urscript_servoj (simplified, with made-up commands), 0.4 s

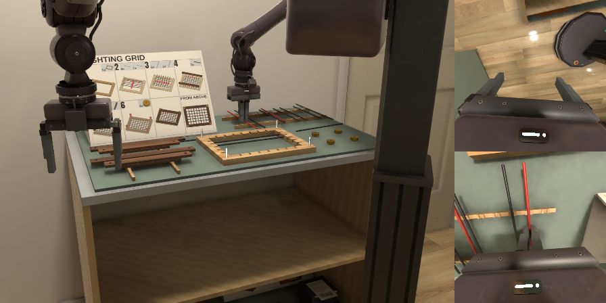R joints 68 67 -105 62 -55 7 136, 434 -548 33, 0 0 -100, 73 69 0, 5. L joints 107 60 -128 103 -65 3 -111, 450 328 162, 0 0 -100, -88 -47 0, 110. Torso joints 831. Base. Camera -87 990 463, 34 -88 -32, -94 -35 0
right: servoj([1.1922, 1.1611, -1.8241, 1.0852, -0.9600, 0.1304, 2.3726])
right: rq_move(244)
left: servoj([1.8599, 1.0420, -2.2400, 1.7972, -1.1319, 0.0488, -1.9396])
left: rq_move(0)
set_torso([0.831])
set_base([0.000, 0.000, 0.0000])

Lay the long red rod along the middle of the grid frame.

right: servoj([1.2040, 1.1773, -1.8188, 1.1081, -0.9747, 0.1204, 2.3740])
right: rq_move(255)
left: servoj([1.8601, 1.0429, -2.2401, 1.7984, -1.1320, 0.0481, -1.9395])
set_base([0.000, 0.000, -0.0004])
